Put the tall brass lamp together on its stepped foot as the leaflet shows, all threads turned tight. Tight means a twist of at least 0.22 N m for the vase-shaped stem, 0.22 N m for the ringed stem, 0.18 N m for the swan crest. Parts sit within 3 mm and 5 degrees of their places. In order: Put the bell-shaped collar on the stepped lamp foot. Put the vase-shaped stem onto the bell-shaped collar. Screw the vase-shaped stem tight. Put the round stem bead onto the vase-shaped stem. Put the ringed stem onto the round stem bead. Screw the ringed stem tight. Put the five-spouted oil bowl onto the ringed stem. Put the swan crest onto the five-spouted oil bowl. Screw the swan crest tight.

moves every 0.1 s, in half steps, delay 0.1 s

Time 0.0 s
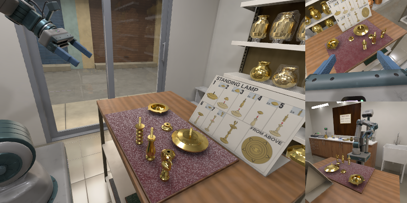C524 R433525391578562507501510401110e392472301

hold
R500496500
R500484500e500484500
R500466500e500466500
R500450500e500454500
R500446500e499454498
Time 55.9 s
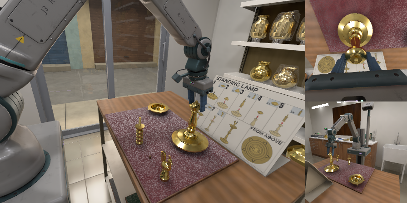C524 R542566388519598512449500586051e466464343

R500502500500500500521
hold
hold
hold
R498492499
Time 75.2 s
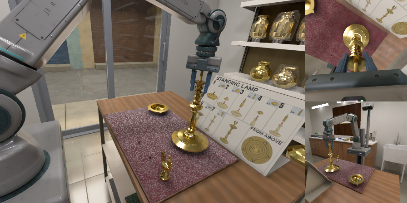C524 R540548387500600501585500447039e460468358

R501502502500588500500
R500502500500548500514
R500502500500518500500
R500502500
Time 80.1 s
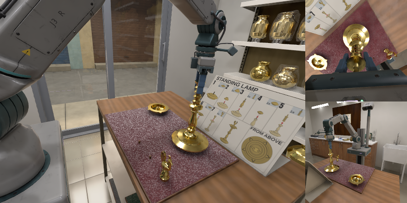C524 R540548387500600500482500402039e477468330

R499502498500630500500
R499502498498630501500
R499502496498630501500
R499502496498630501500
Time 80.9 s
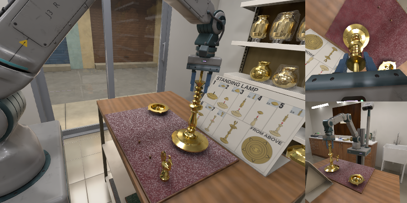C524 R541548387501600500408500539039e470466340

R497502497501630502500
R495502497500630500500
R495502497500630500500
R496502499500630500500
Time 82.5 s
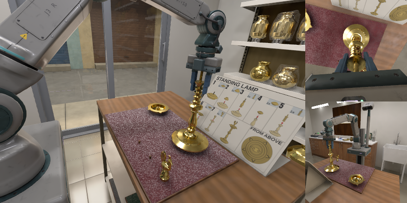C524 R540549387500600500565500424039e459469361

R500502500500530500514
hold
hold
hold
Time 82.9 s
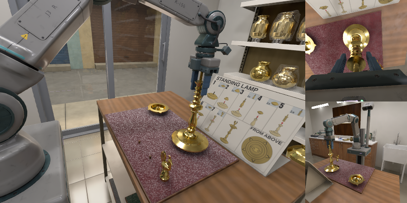C524 R540549387500600500539500408053e458471363

R499498498500474500500
R500498500500426500500
R500500500500386500500
R500500500500372500500
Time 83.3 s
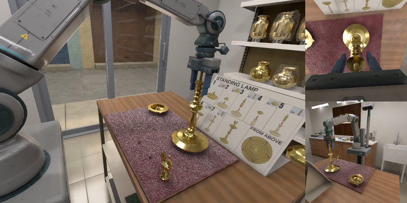C524 R540549387500600500557500418053e458470362

R500500500500370500500
R500498500500370500500
R499500498500370500500
R499500498500370500500
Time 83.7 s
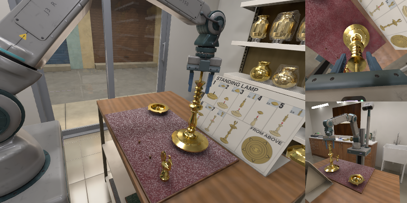C524 R540549387500600500600500494053e461468356

R500500500500370500500
R500498500500370500500
R500500500500370500500
R500500500500370500500
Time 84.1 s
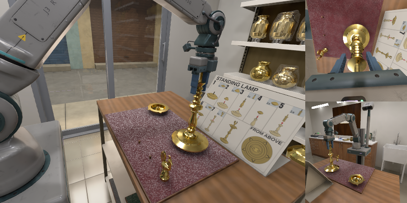C524 R540549387500600500567500574053e464466350

R500500500500372500500
R502500499500372500500
R501500498500370500500
R499500498500370500500
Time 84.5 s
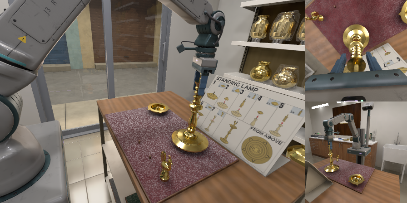C524 R540549387500600500484500599053e467466345

R500498500500370500500
R500498500500370500500
R500500500500370500500
R500500500500370500500
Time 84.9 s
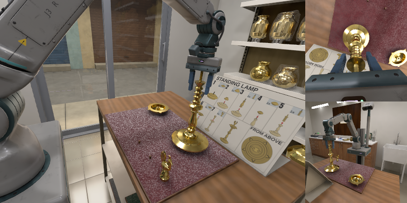C524 R540549387500600500413500549053e470466340

R500500500500370500500
R500500500500372500500
R500500500500372500500
R498500501500370500500
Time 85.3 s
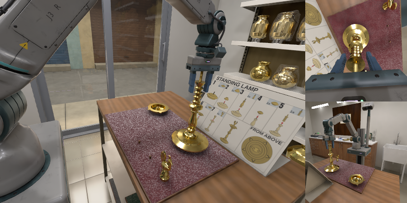C524 R540549387500600500407500462053e473466336

R500500500500370500500
R500500500500370500500
R500500500500370500500
R498500501500370500500
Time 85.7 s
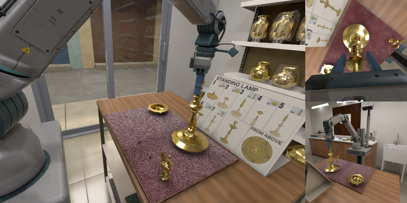C524 R540548387500600500471500404053e476468331

R499500498501398502500
R500500500501446502500
R500500500502484499500
hold
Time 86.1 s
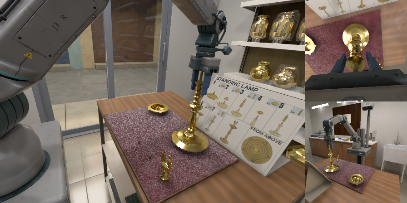C524 R540548387500600500539500408053e479470327

hold
hold
hold
R502500499
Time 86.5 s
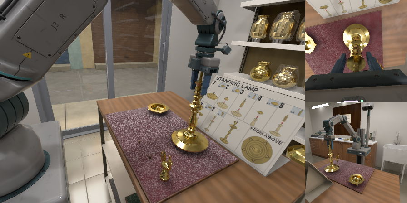C524 R540548387500600500539500408053e479469327

R504502499
hold
hold
hold
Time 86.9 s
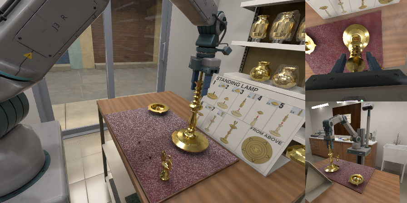C524 R541549387500600500539500408053e479470327

R498500501500500500460
R500500500500500500460
R500500500500500500460
hold
R499500498500508500500
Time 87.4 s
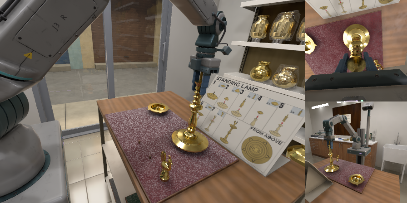C524 R540549387500600500539500408039e479470327

R499500498498548501500
R499500498498596501500
R499502498498624501500
R499502498498628501500
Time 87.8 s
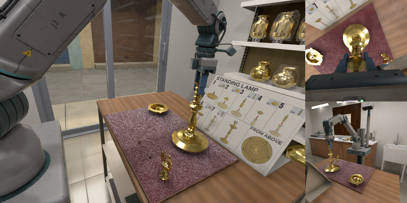C524 R540549387500600500498500400039e478469329

R499502498498628501500
R499502498498628501500
R499502498498628501500
R499502498498628501500
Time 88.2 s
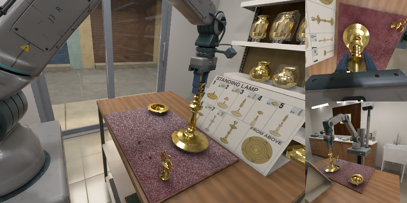C524 R540549387500600501421501438039e474467334

R499502498498630501500
R499502496498630501500
R499502496499630502500
R499502496501628502500
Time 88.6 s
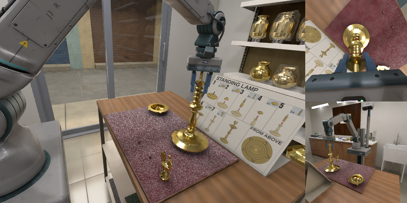C524 R541549387501600500403501523039e471466339

R499502498501628502500
R499502498501628502500
R499502498501630502500
R499502498500630500500
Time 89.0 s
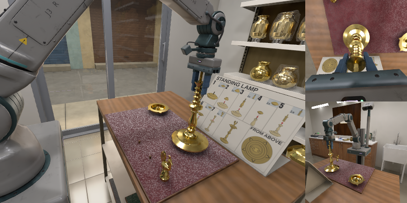C524 R541549387500600500456500590039e468466344

R499502498500628500500
R499502498500628500500
R499502498500628500500
R499502498500628500500
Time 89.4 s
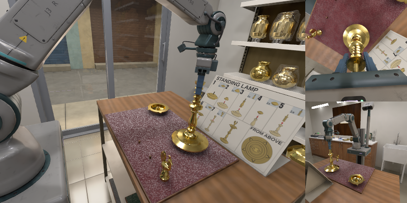C524 R541549387500600500542500591039e465466349

R499502498500628500500
R499502498500630500500
R499502498499630498500
R499502498499628498500
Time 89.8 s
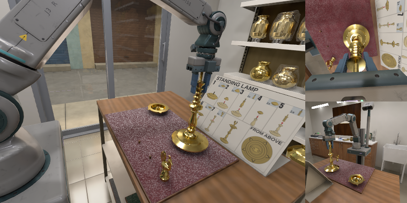C524 R540549387500600500597500524039e463467354

R500502500500628500500
R500502500500626500500
R500502500500610500500
R502502499498590501500
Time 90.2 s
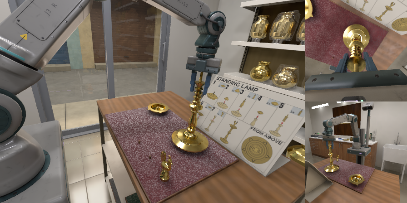C524 R540549387500600501581500441039e460469359

R501502498498570501500
R501502498500554500500
R502502499500538500500
R502502499500528500500
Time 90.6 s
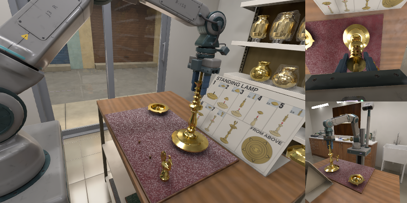C524 R540549387500600500546500411039e459470363

R501502498500522500500
R502502499500518500500e494508514
hold
hold
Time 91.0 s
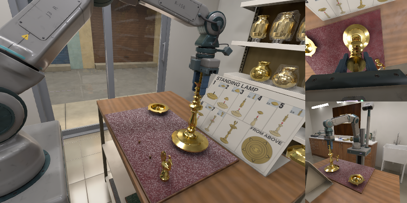C524 R540549387500600500533500406039e458471364

hold
R502502499500502500523
hold
hold
hold
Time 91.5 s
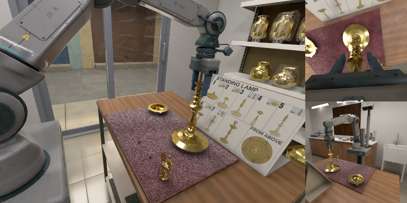C524 R541550387500600500532500405062e458472365

R498482501
R498454501e490494501
R503434510500490500500e494496502
R508434527499470502500
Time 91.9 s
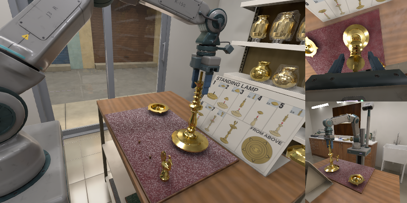C524 R541546387500600500532500405062e457471365

R509448552497446505500
R503462574495426506500
R488480593493410506500
R470504598492396507500
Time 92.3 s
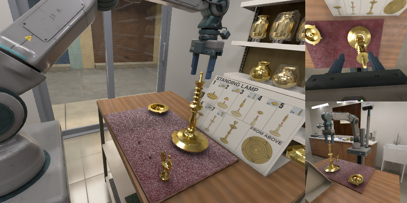C524 R542535396498600498561500421062e461474366

R459528595490386507500
R450544585489380505500
R447550576490378501500
R447556568489376499500
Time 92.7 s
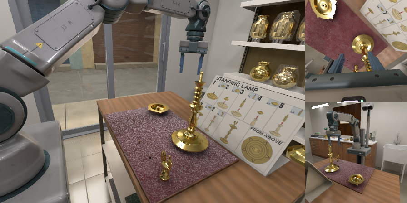C524 R534538415498599489599500485062e461481373

R450556565491376496478
R450560563490378495500
R451562562491378492500
R450562565493376492500
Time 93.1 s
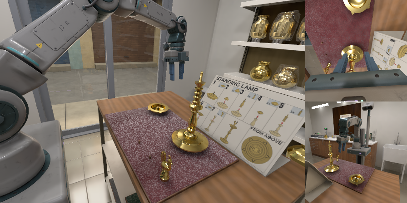C524 R524550428512598486576500565040e452480377

R453564568495376491500
R454568570499378490500
R459574574501378489500
R462582578503378489500
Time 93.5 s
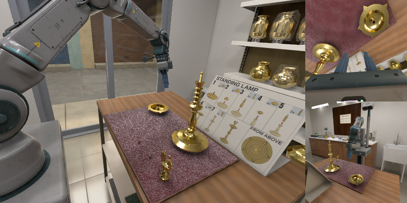C524 R514563441526597499501500600040e447477378

R472592577505382490500
R483598570506388492500
R494592552507406496500
R501578533508430498500
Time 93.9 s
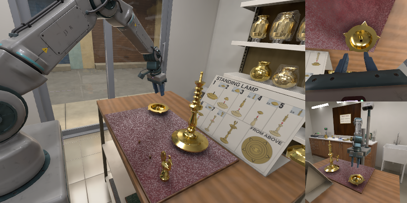C524 R507581456523595523428501569040e454482378

R503552516506458498500
R502524506
hold
hold
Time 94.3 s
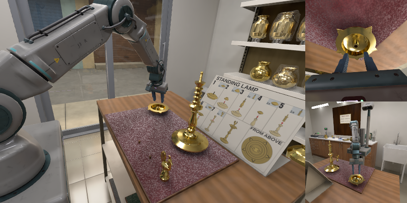C524 R507592461515593533408501540040e465489377

hold
R504518501
R506536505
R506554507
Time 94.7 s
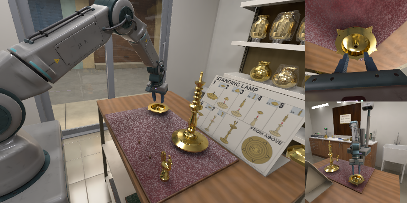C524 R508594461515593533409500541040e465490377

R505556509500498500500
R504552507
R504540505
R503522503
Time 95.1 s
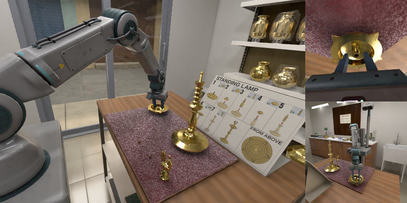C524 R509605463514593533408500540040e468497380

R500508500
hold
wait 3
R500500500500500500460
hold
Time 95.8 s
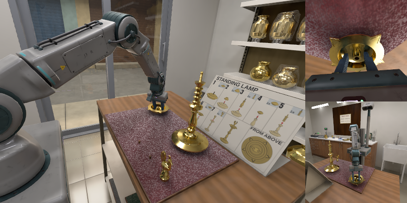C524 R509607463515593533408500540040e468499381

hold
hold
R502496499
R501478498
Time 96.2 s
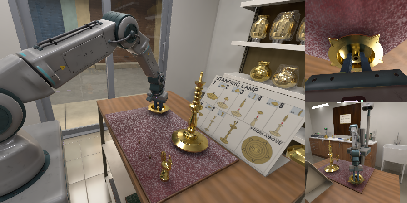C524 R509607463514593533408500540021e468500381

R503452495
R506414486
R508390471
R518382449
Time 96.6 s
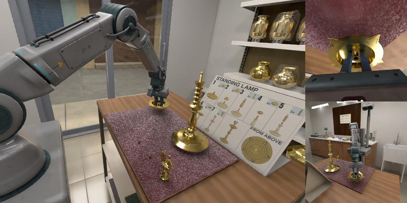C524 R510596462515593532408501540021e467494379

R525386430
R532394418
R534396415
R536396415
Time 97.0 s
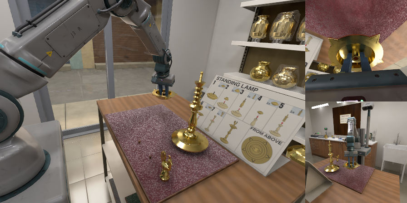C524 R515575448515593533408501540021e466478365

R536394417
R535390421
R536388425
R536384429
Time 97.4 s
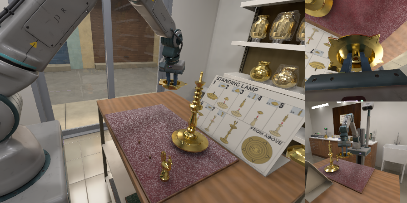C524 R522555432515593532408501540021e465466350

R536386429501504502500
R538388424502518501500
R540396415502534499500
R542408402499556498500
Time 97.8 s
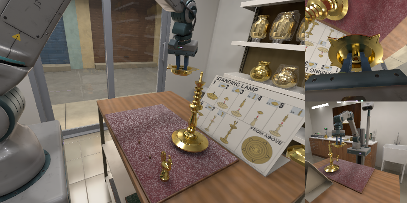C524 R529533417516593532412500547021e460459339

R543424392500572500500
R541450392500572500500
R537472398500564500500
R528492419500546500500
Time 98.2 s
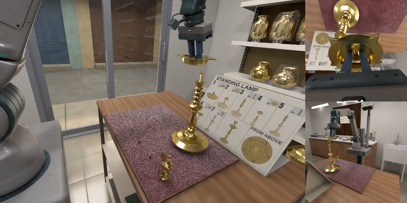C524 R538521397529593521441500581021e452453333

R517502445500528500500
R509512472500512500500
R501514489
R499508498
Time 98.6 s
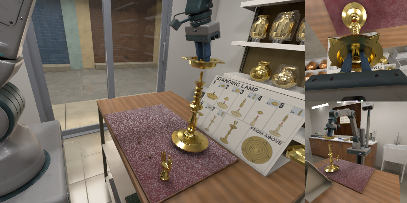C524 R541522387532593516456499590021e450452331

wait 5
R498496499
hold
hold
hold
R500496500
R502498501
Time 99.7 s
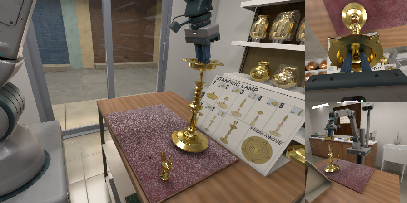C524 R541523387532593516456500590021e450452331

R505502503
R505506503
R502506501
R500506500
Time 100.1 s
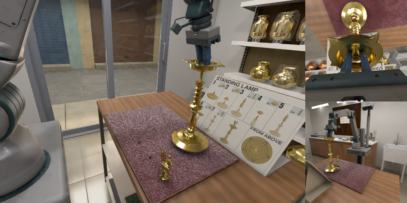C524 R542525388532593516456500590021e451452331

R499508498
R499508498
R499508498
R498506501
